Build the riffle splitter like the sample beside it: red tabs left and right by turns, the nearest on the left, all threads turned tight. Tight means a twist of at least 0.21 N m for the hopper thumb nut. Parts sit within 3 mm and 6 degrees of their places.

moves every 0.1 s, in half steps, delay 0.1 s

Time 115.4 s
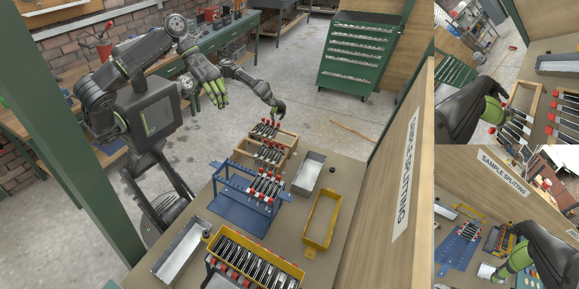C542 R494602418500600501577500436096t515488623i521606624m504606625r487607622l472604602e413584398 L578699521501600499405501469015t516474624i515432626m506456574r490459566l478461560e509650577

L523506567502444500500
L523508567502444500500
L522530563500448500500
L518558554500454500500
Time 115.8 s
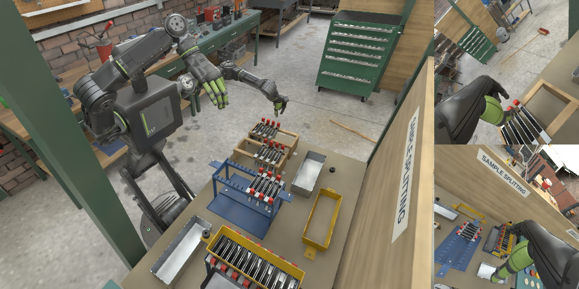C542 R494602418500600501577500436096t515488623i521606624m504606625r487607622l472604602e413584398 L584701536501600500427500432015t516474624i515432626m506456574r490459566l478461560e511652575

L509580535502472500500
L502586512502490500500
L498572500
L496548501e506510491
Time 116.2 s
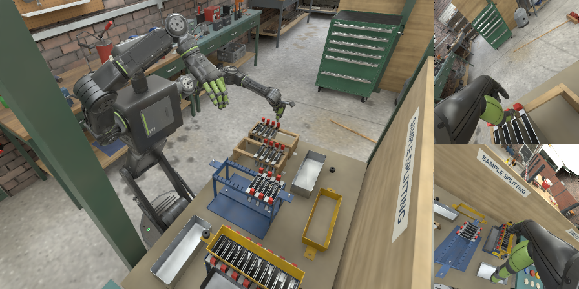C542 R494602418500600501577500436096t515488623i521606624m504606625r487607622l472604602e413584398 L587718544500600499444500417015t516474624i515432626m506456574r490459566l478461560e513658572

L496526501500500498500e503504495
L498512500
hold
hold
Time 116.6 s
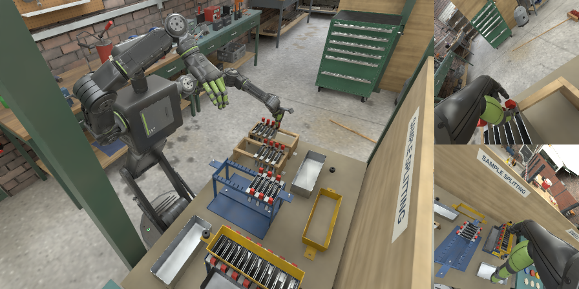C542 R494602418500600501577500436096t515488623i521606624m504606625r487607622l472604602e413584398 L587726544501600499444500417015t516474624i515432626m506456574r490459566l478461560e513660570

hold
Lt499495500i500506500
L496496499
Lt499495500i500506500
Lt500495500i501507500
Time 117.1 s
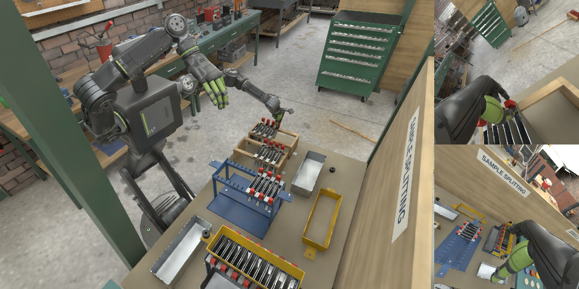C542 R494602418500600501577500436096t515488623i521606624m504606625r487607622l472604602e413584398 L587726544501600499444500417009t515471625i515436626m506456574r490459566l478461560e513660570

Lt501495500i501506500
Lt501500500i501507500
Lt500498499i500504499
Lt500493498i501508497m500500498r500500498l500499499
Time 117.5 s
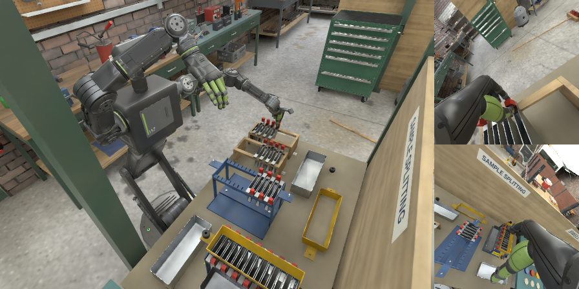C542 R494602418500600501577500436096t515488623i521606624m504606625r487607622l472604602e413584398 L587726544501600499444500417004t515468625i516441627m506456574r490459566l478461560e513660571

Lt501487496i502510496m500500497r500500497l501500497
Lm500500497l501499497
Lm500500497r500500497
Lt501489497i501510496m500500497r500500497l501499497
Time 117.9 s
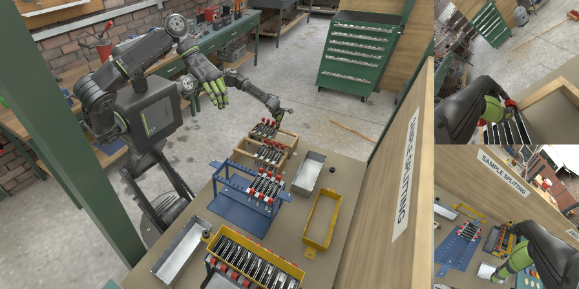C542 R494602418500600501577500436096t515488623i521606624m504606625r487607622l472604602e413584398 L587726544501600499444500417003t515467624i516443626m506456572r490459564l479461557e513660571

Li501511496m500500497
Lm500500497r500500497
Lm500500497r500500497l500500498
L498482500
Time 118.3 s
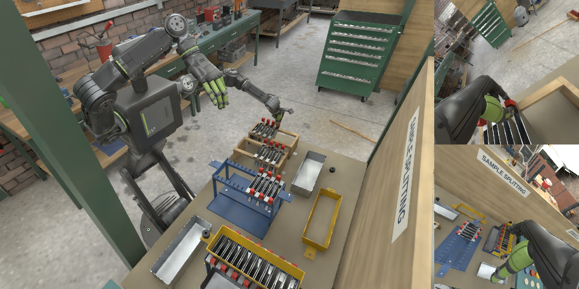C542 R494602418500600501577500436096t515488623i521606624m504606625r487607622l472604602e413584398 L587726544501600499444500417003t515467624i516443626m506456568r490459561l479460555e513660571

L498456500m500500497r500499497l500500498
L498426498
L496402499
L496386501i501509497m500499498r499499499l500499499
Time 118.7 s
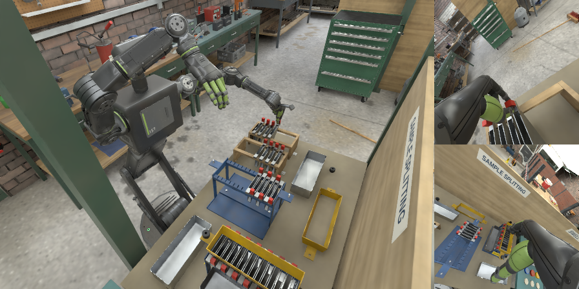C542 R494602418500600501577500436096t515488623i521606624m504606625r487607622l472604602e413584398 L587718544501600499444500417003t515468625i516444625m506456565r490459557l479460552e513658572

L498378500
L495376493500504500500
L488378482500512500500m500500499r500499499l500499499
L479400463500524500500
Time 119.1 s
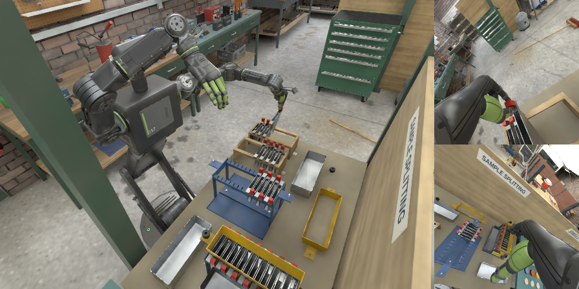C542 R494602418500600501577500436096t515488623i521606624m504606625r487607622l472604602e413584398 L586692543501600500443500418004t515468625i516444625m506455563r490458557l478459551e513653573

L466432439500540502500
L457458423500552502500
L456474419500556500500
L456482419500556500500
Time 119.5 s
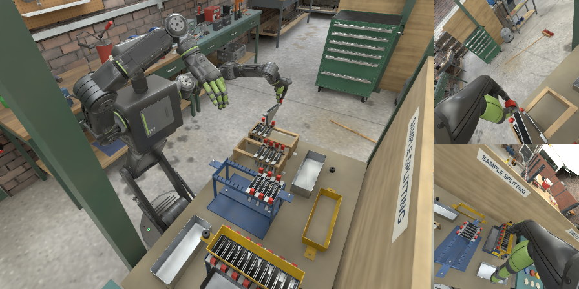C542 R494602418500600501577500436096t515488623i521606624m504606625r487607622l472604602e413584398 L580676531501600500423501437004t515468625i516444625m506455563r490457556l478458551e514651572

L456484419498556500500
L456482419498556500500
L456482417498556500500e510500488
L456482417498554500500e512502486
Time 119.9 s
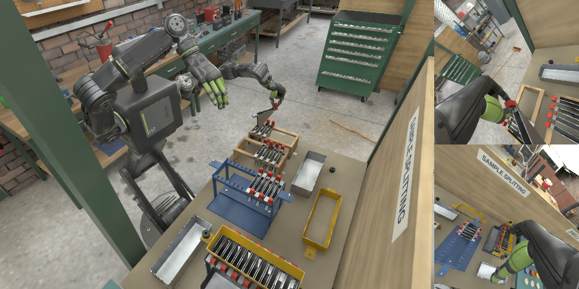C542 R494602418500600501577500436096t515488623i521606624m504606625r487607622l472604602e413584398 L571673514501600500403501475004t515468625i516444625m506455563r490457556l478458551e514651572

L456482419498554500500
L456484419500556500500
L456484419500556500500
L456486419498554502500
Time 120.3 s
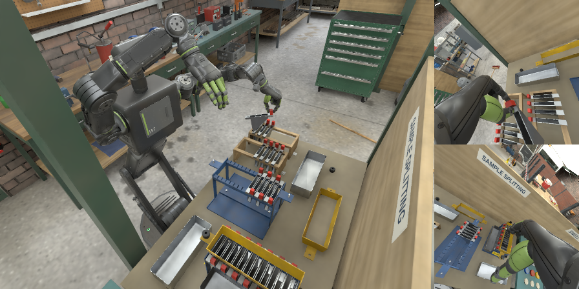C542 R494602418500600501577500436096t515488623i521606624m504606625r487607622l472604602e413584398 L562670495502600500401502517004t515468625i516443625m506455563r490457556l478458551e517653567

L456486419498556500500
L456488419500556500500
L456490419500554500500
L454492419500554500500
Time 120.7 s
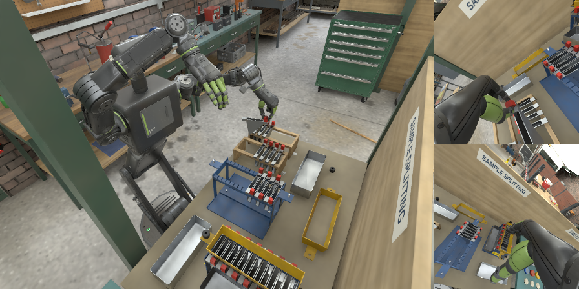C542 R494602418500600501577500436096t515488623i521606624m504606625r487607622l472604602e413584398 L553667478501600500417501556004t515468625i516443625m506455563r490457556l478458551e523656557

L454492419498556500500e521506447
L456492421498556500500e519506441
L456494421500554500500
L456498419500554502500
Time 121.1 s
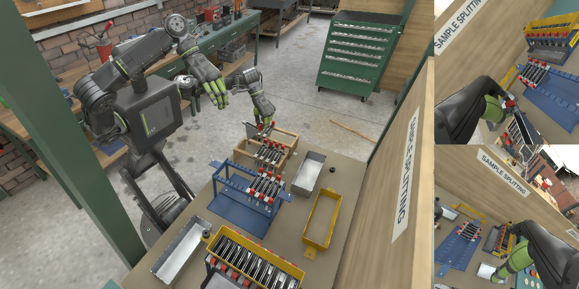C542 R494602418500600501577500436096t515488623i521606624m504606625r487607622l472604602e413584399 L544666460501600499448501585004t515468625i516443625m506455563r490457556l478458551e528659545

L456498419500556500500
L456496419500556500500
L456496419500554500500
L454496419498554500500
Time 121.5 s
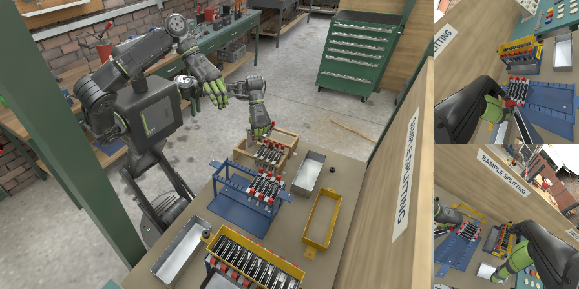C542 R494602418500600501577500436096t515488623i521606624m504606625r487607622l472604602e413584399 L535666442501600500488500599004t515468625i516443625m506455563r490457556l478458551e531661527

L455498421498556500500
L456500421500556500500
L456502419500554498500
L462528430500548498500
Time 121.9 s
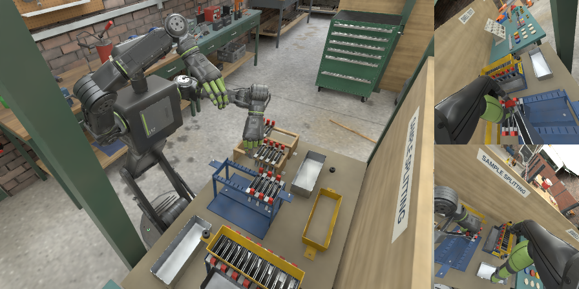C542 R494602418500600501577500436096t515488623i521606624m504606625r487607622l472604602e413584399 L526666424500600499530501595004t515468625i516443625m506455563r490457556l478458551e530660507

L474570448500534500500
L486596470500520500500
L498596488
L502578500
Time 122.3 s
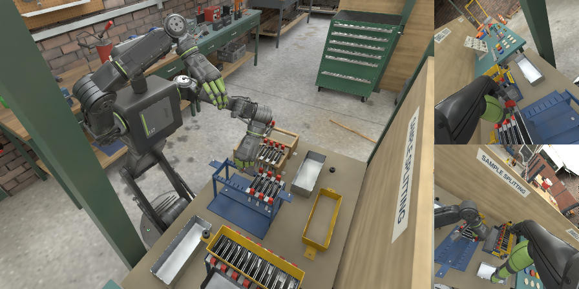C542 R494602418500600501577500436096t515488623i521606624m504606625r487607622l472604602e413584399 L520680411500600500555500584004t515468625i516443625m506455563r490457556l478458551e526665495

L502556502
L500534500e498514509
L498518500e501502506
L498508500e500500502
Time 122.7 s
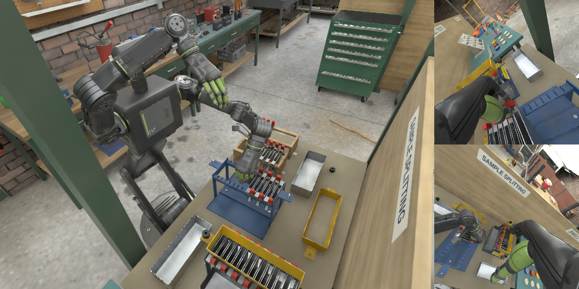C542 R494602418500600501577500436096t515488623i521606624m504606625r487607622l472604602e413584399 L521694411500600499555500584004t515468625i516443625m506455563r490457556l478458551e524672498

Le498502498
hold
L496496501
hold
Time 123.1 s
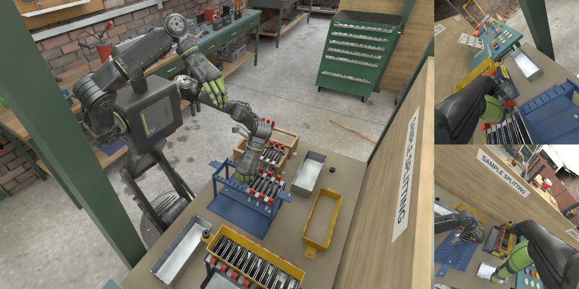C542 R494602418500600501577500436096t515488623i521606624m504606625r487607622l472604602e413584399 L521695411500600499555500584004t515468625i516443625m506455563r490457556l478458551e524673498

hold
hold
Lt502487496i501508497
hold
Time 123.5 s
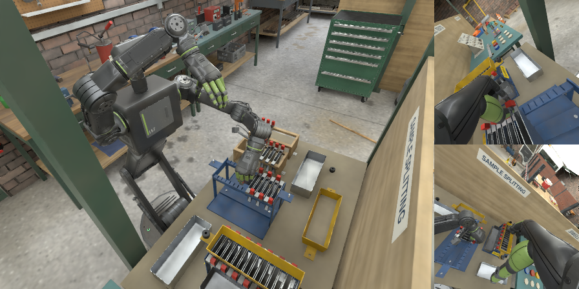C542 R494602418500600501577500436096t515488623i521606624m504606625r487607622l472604602e413584399 L521695411500600499555500584004t515468625i516443625m506455563r490457556l478458551e524673498

hold
L506502497503498504500
L511508492505496507500
L507510493505496507500
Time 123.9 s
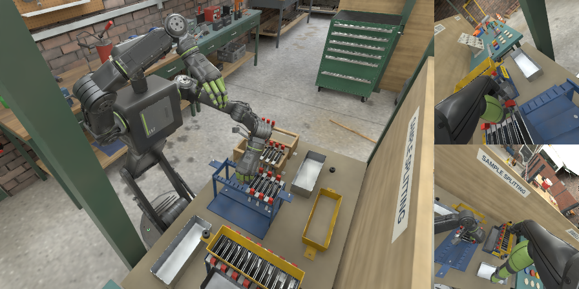C542 R494602418500600501577500436096t515488623i521606624m504606625r487607622l472604602e413584399 L522696410499600500554500584004t515467624i516443625m506455563r490457556l478458551e524673498

L500510498
hold
L498498502500500498500
L498496502
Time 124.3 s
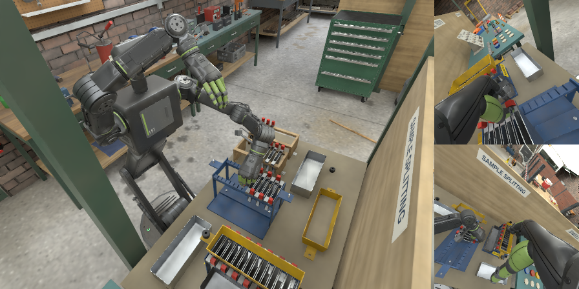C542 R494602418500600501577500436096t515488623i521606624m504606625r487607622l472604602e413584399 L523698409496600502553500585004t515467624i516443625m506455563r490457556l478458551e524673496

hold
hold
hold
hold
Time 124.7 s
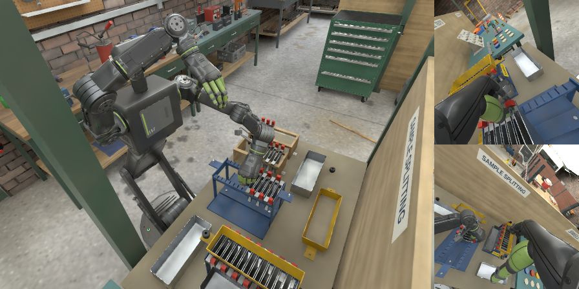C542 R494602418500600501577500436096t515488623i521606624m504606625r487607622l472604602e413584399 L523698410496600502553500585004t515467624i516443625m506455563r490457556l478458551e524673496

hold
L498502500502500502500
L500506500503502504500
L498508500
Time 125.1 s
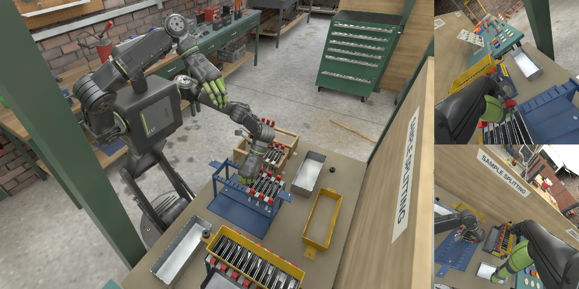C542 R494602418500600501577500436096t515488623i521606624m504606625r487607622l472604602e413584399 L523698410496600503553500585004t515467624i516443625m506455563r490457556l478458551e524673496

L498508500
L498510500
L498512500
L496514501
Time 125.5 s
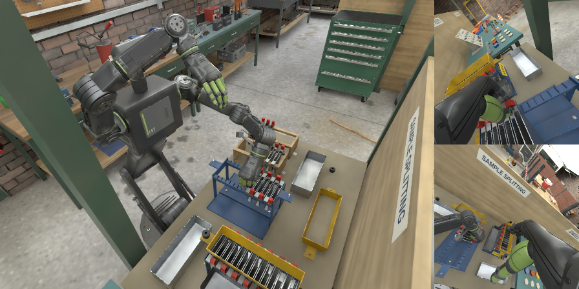C542 R494602418500600501577500436096t515488623i521606624m504606625r487607622l472604602e413584399 L523701409494600503554500584004t515467624i516443625m506455563r490457556l478458551e523674496

L496516501
L498516500
L498514500
L498510500
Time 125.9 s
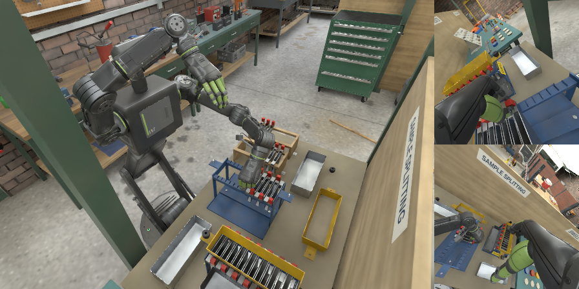C542 R494602418500600501577500436096t515488623i521606624m504606625r487607622l472604602e413584399 L523705409495600503554500584003t515467624i516442626m506455563r490457556l478458551e522676496

L498508500
Lt501489497i502511497
hold
hold
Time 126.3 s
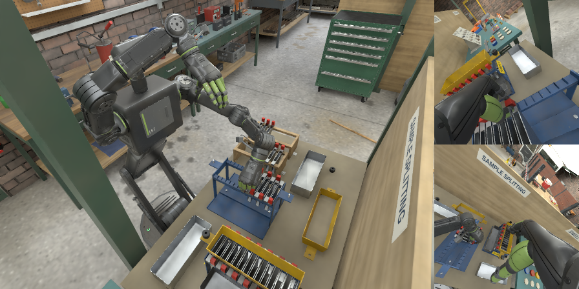C542 R494602418500600501577500436096t515488623i521606624m504606625r487607622l472604602e413584399 L523707409495600503554500584003t515466624i516442626m506455563r490457556l478458551e522677496

hold
L498498500t501492498i501509497
Lt500497499i500503499
Lt500501500i500499500
L498494500t500503500i500497500
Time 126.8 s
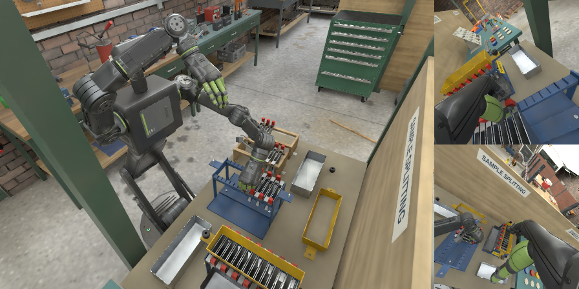C542 R494602418500600501577500436096t515488623i521606624m504606625r487607622l472604602e413584399 L523707409495600503554500584003t515466624i516441626m507455563r490457556l478458551e522677496

L498470500t500505500i500495500
L499444506t500509500i499490499m500501505r500500503l500502504
L510436533t500505500i499493499m500501504r500501504l500501503
L522446565m500501508r500502507l501502506
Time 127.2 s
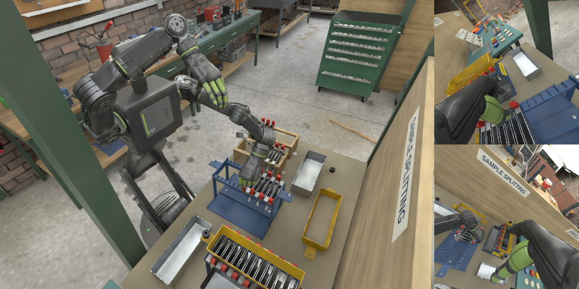C542 R494602418500600501577500436096t515488623i521606624m504606625r487607622l472604602e413584399 L524699410495600503554500584013t515473624i516434626m507456565r490457557l478459552e523674496

L534472593500500498500m500500504r500501504
L542498612498502498500i500501500m500499504r500499504l500500503
L547508619498502498500m500500502r500500502l500500502e512504606
L547508617m500500502r500500502l500500502
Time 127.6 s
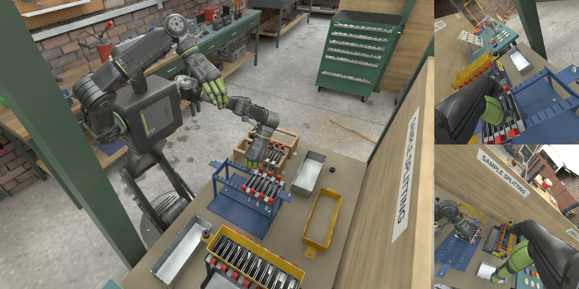C542 R494602418500600501577500436096t515488623i521606624m504606625r487607622l472604602e413584399 L532695432496600502554501584015t515474624i515432625m507456571r490458563l478460557e527674512

L544508616500500498500m500500502l501501502
L542510616m500500502r500501501
L542510616500502498500r500501501
L544508616m500500502
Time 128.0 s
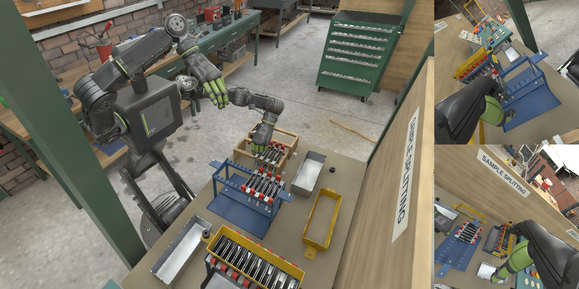C542 R494602419500600501577500436096t515488623i521606624m504606625r487607622l472604602e413584399 L542698458498600501554500584015t515474624i515432625m507456573r490459565l479461559e526673535

L544508616r500500501
L545508618500500498500r500500501
L544508616
L544512614500502498500e478470557
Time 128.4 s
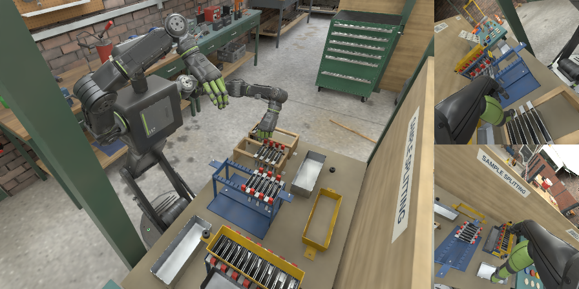C542 R494602419500600501577500436096t515488623i521606624m504606625r487607622l472604602e413584399 L553700484499600500555501584015t515474624i515433625m507456574r490460566l479461559e522670553

L540534602500502498500
L532560585
L518580552502500498500
L506588521
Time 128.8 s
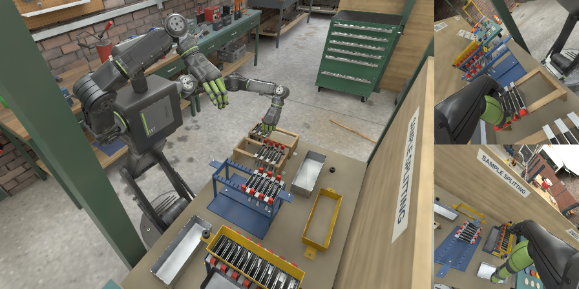C542 R494602419500600501577500436096t515488623i521606624m504606625r487607622l472604602e413584398 L561710505500600499555501583015t515474624i515433625m507456575r490460566l479461559e517666564

L499572504
L496550499
L498528498
L496514499
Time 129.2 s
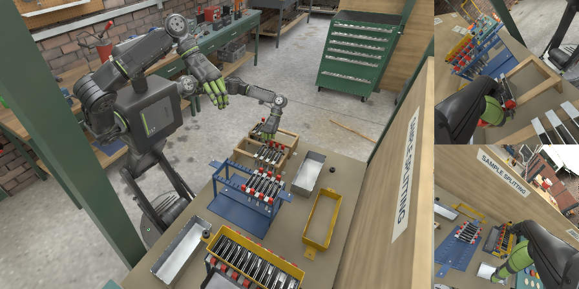C542 R494602418500600501577500436096t515488623i521606624m504606625r487607622l472604602e413584398 L562725506500600500555500583015t515474624i515433625m507456575r490460566l479461559e516670563

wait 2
L498498500
hold
Lt500496500i500504500
hold
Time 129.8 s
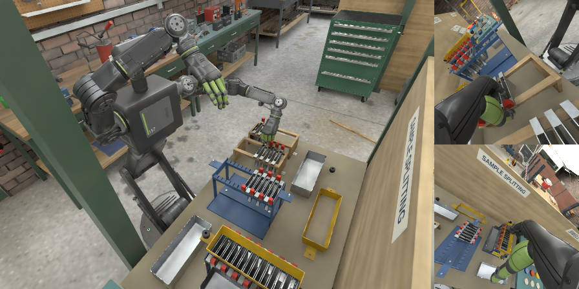C542 R494602418500600501577500436096t515488623i521606624m504606625r487607622l472604602e413584398 L562726506501600500555500583015t515474624i515433625m507456575r490460566l479461559e516671563

Lt500496500i500505500
Lt500496500i500505500
Li500505500
Lt500496500i501505500
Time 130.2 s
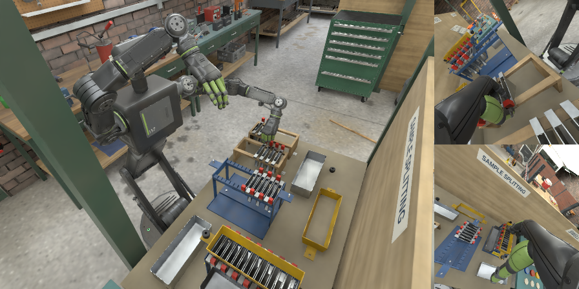C542 R494602418500600501577500436096t515488623i521606624m504606625r487607622l472604602e413584398 L562726506501600500555500583008t515469624i515438625m507456575r490460566l479461559e516671563

Lt500496500i501505500
Lt500496500i500501500
Lt500497499i500504498m499500499r500500499
Lt500493498i501509497m500500497r500500497l500499498
Lt501491497i502511496l501500497
